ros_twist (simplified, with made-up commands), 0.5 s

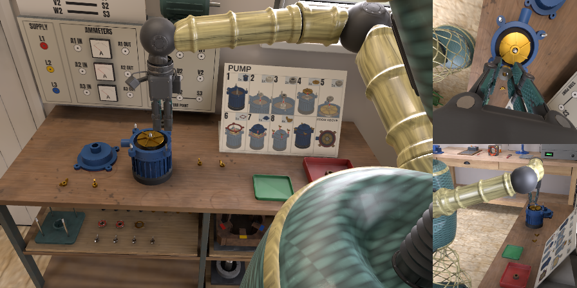R 685 83 203, -1 0 -100, 95 -31 -1, 24. Base. Camera -17 257 693, 71 -35 -62, -38 -92 7

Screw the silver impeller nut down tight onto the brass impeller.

twist: {linear: {x: 0.041, y: 0.057, z: -0.040}, angular: {x: 0.00, y: 0.00, z: 0.01}}
gripper: {position: 0.001}
cmd_vel: {linear: {x: 0.000, y: 0.000}, angular: {z: 0.000}}
